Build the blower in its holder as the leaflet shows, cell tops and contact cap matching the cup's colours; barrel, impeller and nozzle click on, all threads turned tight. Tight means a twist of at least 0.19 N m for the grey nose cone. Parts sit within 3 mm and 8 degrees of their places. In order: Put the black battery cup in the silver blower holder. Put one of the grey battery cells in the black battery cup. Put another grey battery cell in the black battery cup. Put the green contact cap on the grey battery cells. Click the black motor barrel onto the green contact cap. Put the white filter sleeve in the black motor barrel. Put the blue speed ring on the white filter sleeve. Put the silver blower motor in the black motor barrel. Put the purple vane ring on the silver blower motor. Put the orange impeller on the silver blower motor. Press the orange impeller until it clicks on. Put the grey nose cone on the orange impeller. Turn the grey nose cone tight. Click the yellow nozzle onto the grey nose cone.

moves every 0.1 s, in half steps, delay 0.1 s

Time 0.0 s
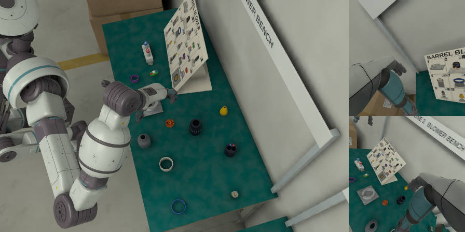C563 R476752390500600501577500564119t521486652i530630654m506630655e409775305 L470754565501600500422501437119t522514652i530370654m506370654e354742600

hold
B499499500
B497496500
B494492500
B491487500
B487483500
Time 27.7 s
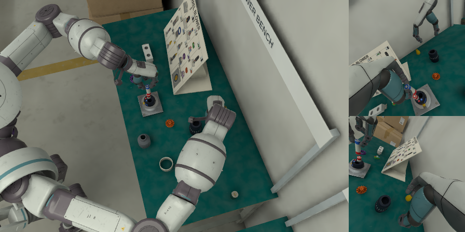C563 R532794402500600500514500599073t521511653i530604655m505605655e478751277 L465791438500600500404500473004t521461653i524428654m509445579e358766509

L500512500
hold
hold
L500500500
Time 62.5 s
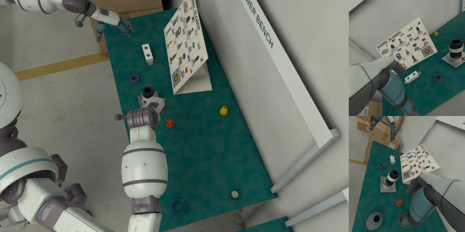C563 R474789395503600500533499594073t521511653i530604655m505605655e467749255 L423785504500600500402500479119t521514652i530372654m506370655e284738520

R530520395499508503500
R530520395498508501500
R528522396498506501500
R528526396498506501500
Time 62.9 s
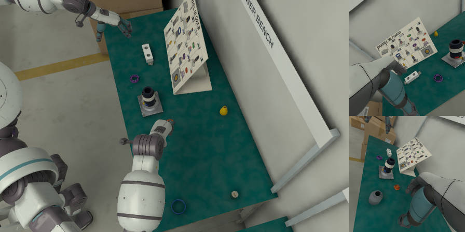C563 R481793372502600500539499592073t521511653i530604655m505605655e452760236 L423785504500600500402500480119t521514652i530372654m506370655e284738520

R531528397498508501500e424540437
R529528398498508501500e423534443
R528532399498508501500
R528536399498506501500
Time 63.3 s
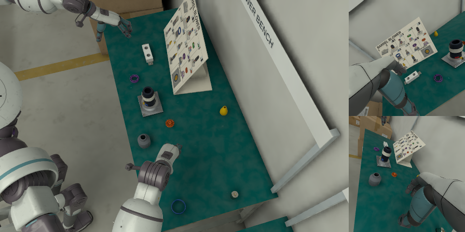C563 R487799350501600500543499590073t521511653i530604655m505605655e435769222 L423785504500600500402500480119t521514652i530372654m506370655e284738520

R527538402498506501500
R525546403498506501500
R523552414
R520556428500504500500
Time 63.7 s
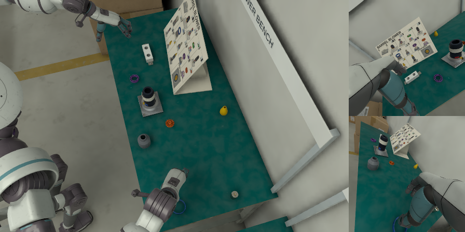C563 R493807329500600500547500588073t521511653i530604655m505605655e418777214 L423785504500600500402500480119t521514652i530372654m506370655e284738520

R513554454e463508486
R506546477
R503528493
R499512498
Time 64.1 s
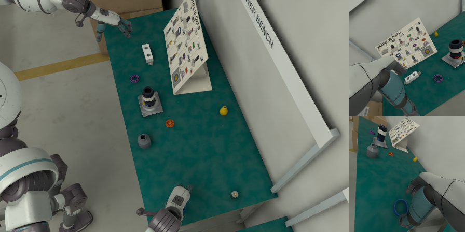C563 R496818318500600501549499587073t521511653i530604655m505605655e410779211 L423785504500600500402500479119t521514652i530372654m506370655e284738520

R500502500
hold
hold
hold
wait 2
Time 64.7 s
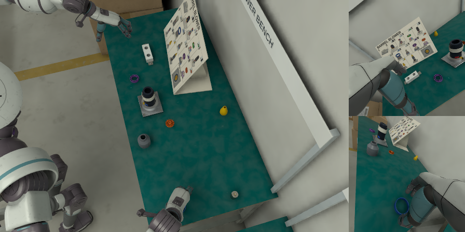C563 R496820317500600500549500587073t521511653i530604655m505605655e410780210 L423785504500600500402500479119t521514652i530372654m506370655e284738520

R499500503
hold
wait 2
R502518506t500503500i499497500m501496500
R502536511t500505500i499495500m501495500
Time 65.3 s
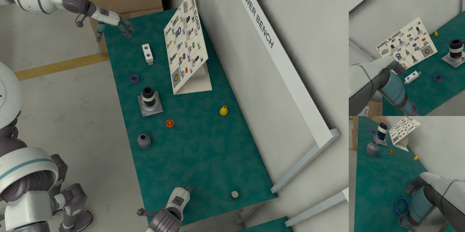C563 R496820318500600500549500587073t521511653i530604655m505605655e410780210 L423785504500600500402500479119t521514652i530372654m506370655e284738520

R501540509m500495500
R501532502t500504500i500495500m500494500
R499518498t500504500i500495500m500494500
R499506498i500495500m500494500
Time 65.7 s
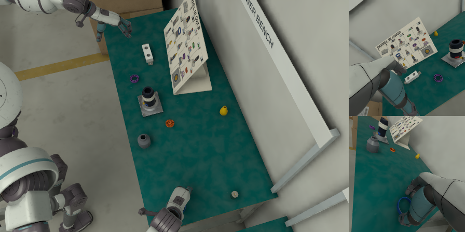C563 R497827319500600500549500587063t521515654i529599655m506599655e411780211 L423785504500600500402500479119t521514652i530372654m506370655e284738520

Rt500504500i500495500m500494500
Rt500504500i500495500m500494500
Rt500499500i500494500m500498500
Ri500494500
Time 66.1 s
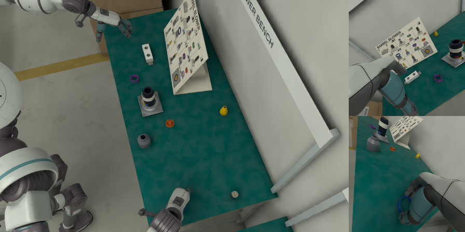C563 R496828319500600500549499587053t521519654i529593655m506592655e410780211 L423785504500600500402500479119t521514652i530372654m506370655e284738520

R500500500t500503499i500499499m500498499
Rt501510499i500498499m500496499
R500498500t501515499i500495499m500495499
R501492502t501514499i500493499
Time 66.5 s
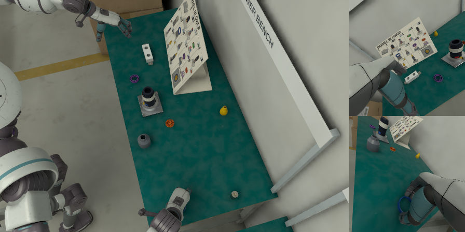C563 R496828319500600500549499587052t521518653i530591654m506591655e410780211 L423785504500600500402500479119t521514652i530372654m506370655e284738520

R498472508i500492499m500494499
R496452519m500493498e514488503
R487438546
R480436572t500513498
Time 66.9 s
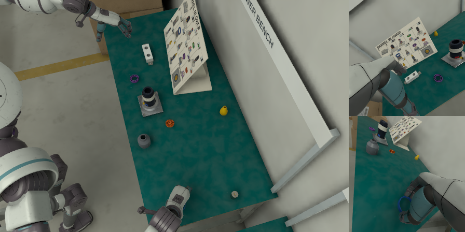C563 R496823321500600501549499587050t522520654i530590655m505591655e412779211 L423785504500600500402500479119t521514652i530372654m506370655e284738520

R476440589
R476446596
R473452598500498500500
R472454601
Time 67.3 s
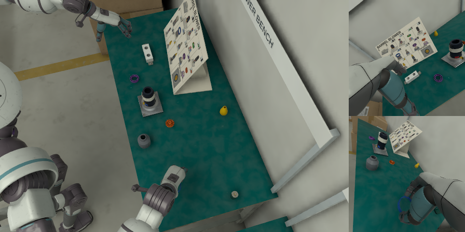C563 R491810339500600500549500587050t522520653i530590655m505590655e425774217 L423785504500600500402500479119t521514652i530372654m506370655e284738520

R472458601
R472462601501498502500
R472466604
R470466605502498499500
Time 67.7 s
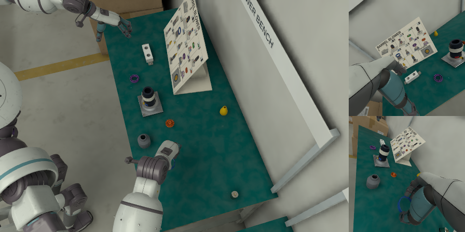C563 R485801360500600500548500588050t522520653i530590655m505590655e443765228 L423785504500600500402500479119t521514652i530372654m506370655e285737520

R470468605502498499500
R470470605502498499500e573450584
R473472606502498499500e570458590
R470474605
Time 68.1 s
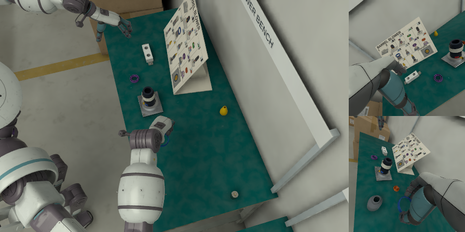C563 R479794382500600500547500588050t522520653i530590655m505590655e459754245 L423785504500600500402500479119t521514652i530372654m506370655e285738520

R471474607503498501500
R471476607
R469482608502498499500e547456606
R469486608e542464613
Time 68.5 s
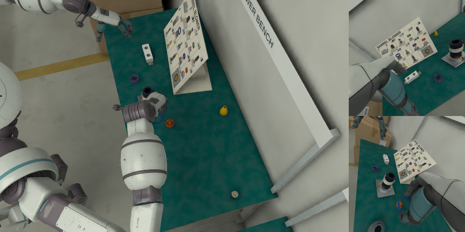C563 R472788405500600500546500589050t522520653i530590655m505590655e472743267 L423785504500600500402500479119t521514652i530372654m506370655e285738520

R469490608500498500500e536468612
R470494605e528468610
R472506594e520474601
R477516579e516488580
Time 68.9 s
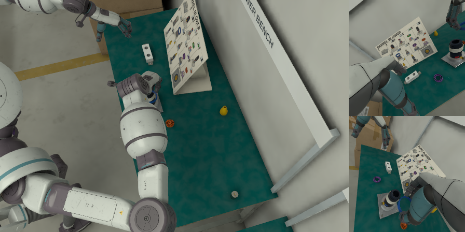C563 R466786428500600499545501589050t522520653i530590655m505590655e480735292 L423785504500600500402500479119t521514652i530372654m506370655e285738520

R486528549
R494532523t499513498
R499524506
R500512500
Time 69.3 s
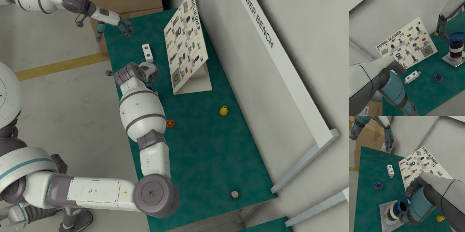C563 R462791440500600499545501589050t522520653i530590655m505590655e483734305 L423785504500600500402500479119t521514652i530372654m506370655e284738520

R501504497502498499500
hold
hold
hold
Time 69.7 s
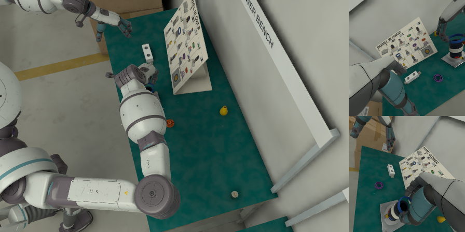C563 R462793440500600500544500590050t521519653i530590655m505590655e483735305 L423785504500600500402500479119t521514652i530372654m506370655e284738520

R500510500
R500520500
R500524500498500501500
R498520501
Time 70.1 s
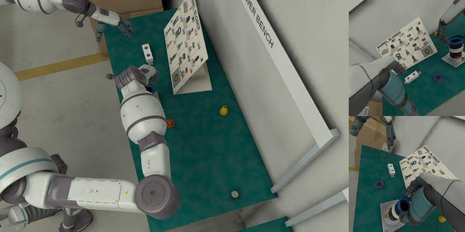C563 R462795440500600500544500590050t521519653i530590655m505590655e483736305 L423785504500600500402500479119t521514652i530372654m506370655e284738520

R498514501
R500510500
R500510500
R500512500e503512498
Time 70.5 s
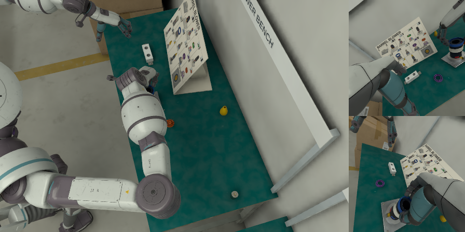C563 R462798440500600499544501590050t521519653i530590655m505590655e483736305 L423785504500600500402500479119t521514652i530372654m506370655e284738520

R500514500
R500516500
R500510500
R500504500
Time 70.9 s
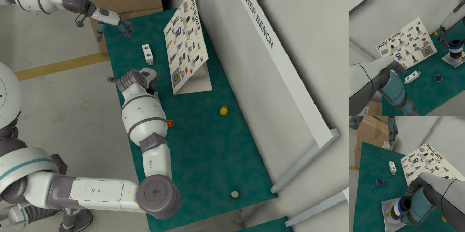C563 R462801440500600499544501590050t521519653i530590655m505590655e484738305 L423785504500600500402500479119t521514652i530372654m506370655e284738520

hold
R500502500
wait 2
Rt501510499i500495499m501496499
Rt500503500i500498500m500499500
Rt500499500i500501500m500501500
hold
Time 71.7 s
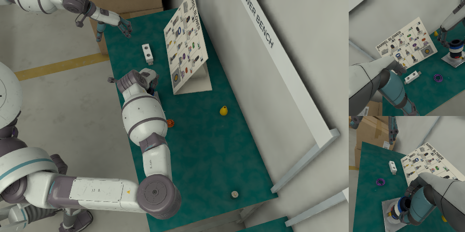C563 R462802440500600499544501590051t521519653i530590655m506591655e484739306 L423785504500600500402500479119t521514652i530372654m506370655e284738520

Ri500501500m500501500
Rt500499500i500501500m500501500
Rt500497500i500503500m500503500
R500496500t500494500i500509500m500509500
R500478500t500494500i500510500m500510500
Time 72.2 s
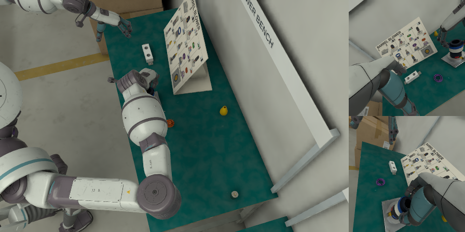C563 R462802440500600499544501590057t521516653i530593655m505594655e484739306 L423785504500600500402500479119t521514652i530372654m506370655e284738520

R502456499t500497500
R506446494t501501500e495484492
R514446484500502500500
R533456460
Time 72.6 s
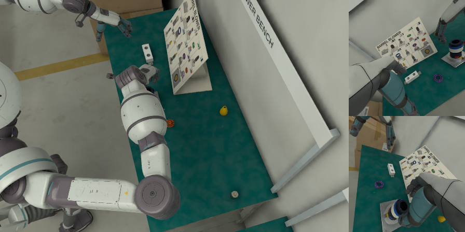C563 R463793439500600499544500590069t521513653i530602655m505603655e483736304 L423785504500600500402500479119t521514652i530372654m506370655e284738520

R555466434500504500500
R566478417m500499500e482518409
R570484412500504500500e480530406
R572492413498504501500e477530413
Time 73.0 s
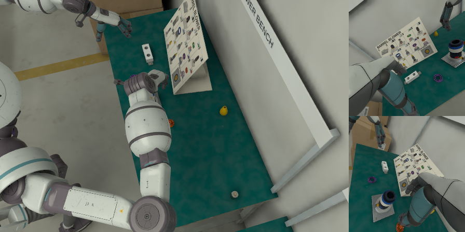C563 R474786425500600500546500589068t522514653i530602655m505603655e480736290 L423785504500600500402500480119t521514652i530372654m506370655e284738520

R572496413498504501500e474530415
R572500413500506500500
R571502411499506498500
R571504411497506499500
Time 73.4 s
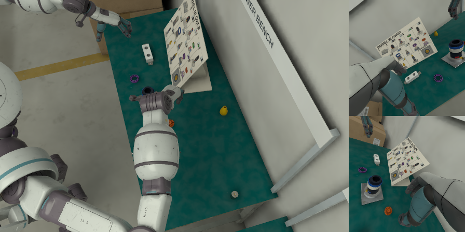C563 R490785407500600500549500587068t522514653i530602655m505602655e474743271 L423785504500600500402500479119t521514652i530372654m506370655e284738520

R572508413498506501500
R571510414500506500500e467534438
R572510413499506498500e469536444
R571512411499506498500
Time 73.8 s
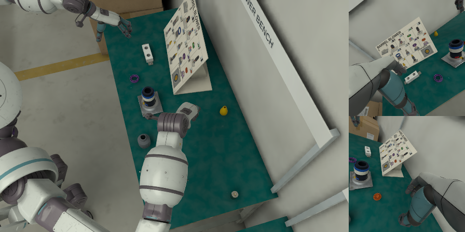C563 R505787388500600500553500585068t522514653i530602655m505602655e467749256 L423785504500600500402500479119t521514652i530372654m506370655e284738520

R570512412500506500500
R570514412500506500500
R571518414497506499500
R571520414497506499500
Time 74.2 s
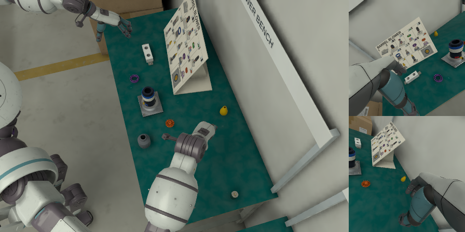C563 R521790369500600500556500583068t522514653i530602655m505602655e460754245 L423785504500600500402500479119t521514652i530372654m506370655e284738520

R571522414500506500500
R569524415500504500500
R569526415499504498500
R567532416499504498500
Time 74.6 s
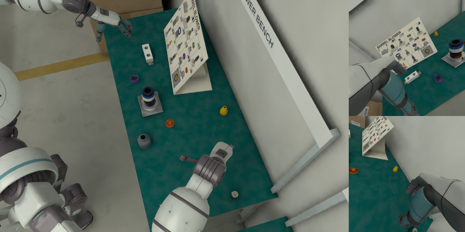C563 R536794351500600500559500581068t522514653i530602655m505602655e455758239 L423785504500600500402500479119t521514652i530372654m506370655e284738520

R566536417499504498500
R561544425500504500500
R552550436500504500500
R532550458
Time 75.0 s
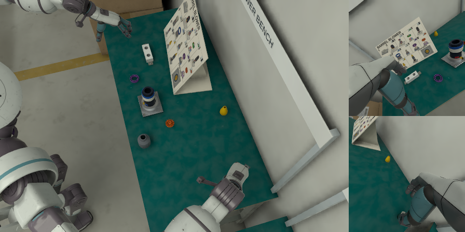C563 R550803334499600501561500579068t522514653i530602655m505602655e452760237 L423785504500600500402500479119t521514652i530372654m506370655e284737520

R516542480499502498500
R504526495
R500512500
hold
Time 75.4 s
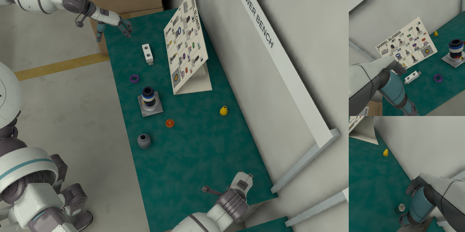C563 R553810330500600500562500578068t522514653i530602655m505602655e451761236 L423785504500600500402500479119t521514652i530372654m506370655e284737520

hold
R500500500
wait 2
R504516502t500504500i500497500m500496500
R508532502t500505500i500495500m500494500
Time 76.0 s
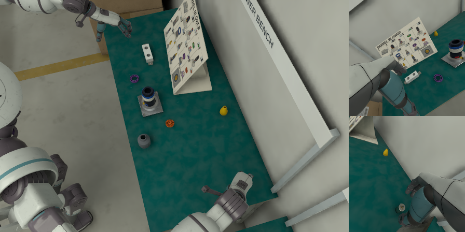C563 R553811330500600500562500578068t522514653i530602655m505602655e451761236 L423785504500600500402500479119t521514652i530372654m506370655e284737520

R508544502i500495500
R506546501t500504500i500495500m500494500
R500538500t500504500i500495500m500494500
R499526498i500495500m500494500
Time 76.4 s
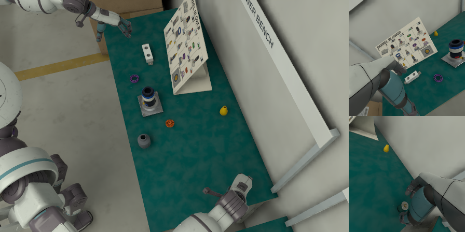C563 R555820331500600500562500578056t522519653i530596655m505595655e452761237 L423785504500600500402500479119t521514652i530372654m506370655e284737520

R499512498t500504500i500495500m500494500
R500504500t499504500i500495500m500494500
Rt499504500i500495500m500494500
Rt500504500i500495500m500494500
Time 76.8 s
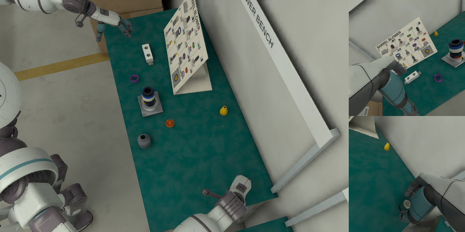C563 R554822330500600500562500578044t521524653i530590655m505587655e452762237 L423785504500600500402500479119t521514652i530372654m506370655e284737520

Rt500505500i500495500m500494500
Rt500505500i500495500m500494500
Rt500505500i500495500m500494500
Rt500505500i500495500m500494500
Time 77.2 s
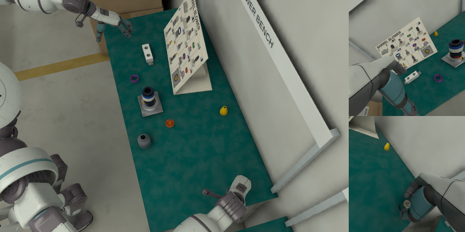C563 R554822330500600500562500578032t521529653i530583655m506579655e452762237 L423785504500600500402500479119t521514652i530372654m506370655e284737520

Rt500505500i500494500m500494500
Rt500505500i500494500m500494500
Rt500505500i500494500m500497500
Rt500501500i500494500m500499499
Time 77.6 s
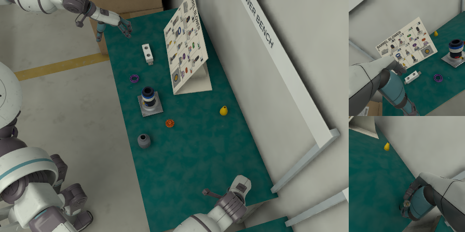C563 R555822330500600500562500578021t522533654i530576655m505574656e452762237 L423785504500600500402500479119t521514652i530372654m506370655e284737520

Ri500494500
Rt500507498i500497498m501495498
Rt501512497i500496498m501494498
Rt501513497
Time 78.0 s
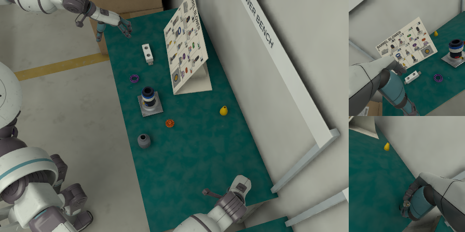C563 R554822331500600500562500578019t522533654i530574655m506573655e452762237 L423785504500600500402500479119t521514652i530372654m506370655e284737520

Rt500511498
Ri500495498
R500496500
R499490503
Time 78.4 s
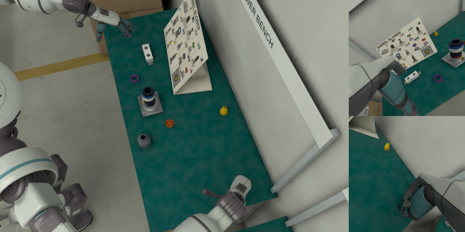C563 R554822330500600500562500578019t522535654i530574654m506573655e452762237 L423785504500600500402500479119t521514652i530372654m506370655e284737520

R497474507t500511497
R488458515
R471444536500498500500t501512497
R455438555500496500500t501513497i499494498m500494498
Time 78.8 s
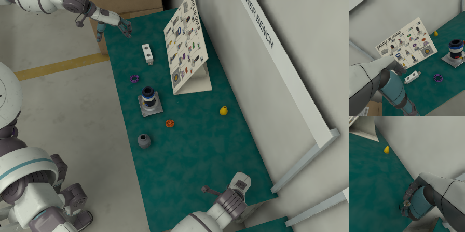C563 R553816333500600500562500578018t522535653i530574654m506573655e452761237 L423785504500600500402500479119t521514652i530372654m506370655e284737520

R443442567t501514497i499493498
R441450574500496500500e509494511
R438456578500496500500m500493497e512494511
R437460576500496500500t500513497e516492518 Le501504502
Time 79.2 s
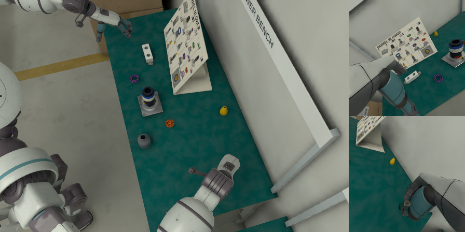C563 R540804347501600500560499580018t522535653i530574654m506573656e453760238 L423785504500600500402500479119t521514652i530372654m506370655e284738520

R437460579501494502500e520486520
R434466578e522482524
R435466580500496500500e525482527
R435468580500494500500e525482531
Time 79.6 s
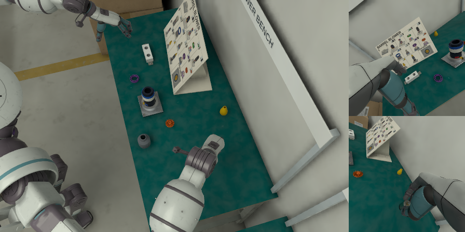C563 R526796364501600500558500582018t522535653i530574654m505573655e457757242 L423785504500600500402500479119t521514652i530372654m506370655e285738520

R435470580501494502500e527480535
R435470580501494502500e529476541
R433472581501494502500e530476543
R433474581500494500500
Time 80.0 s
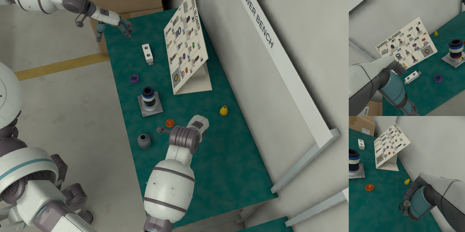C563 R512790381500600500554500584018t522535653i530574654m505573655e463753249 L423785504500600500402500479119t521514652i530372654m506370655e285738520

R433476581500494500500
R433476581501494502500
R433478581503496501500e530472557
R432480582502496499500e530474562
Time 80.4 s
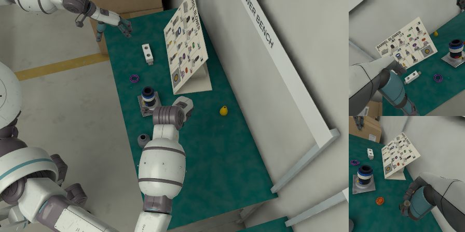C563 R498785398500600500551500586018t522535653i530574654m505573655e469746260 L423785504500600500402500479119t521514652i530372654m506370655e285738520

R432482582500494500500e530470569
R432484582500494500500e528468577
R433484584501496502500e525466576
R432488582501496502500e522466579
